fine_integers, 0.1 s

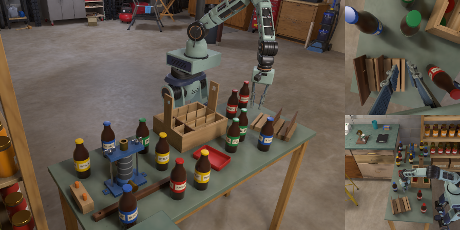R 514 -92 154, 0 0 -100, -89 -45 0, 26. Base. Camera 1082 -1294 779, -60 63 -49, 71 70 5
51404,-9172,15363,-26747,16467,14,2600,0,0,0

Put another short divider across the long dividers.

54182,-4846,15142,-25667,18046,-12,2600,-18,3,0
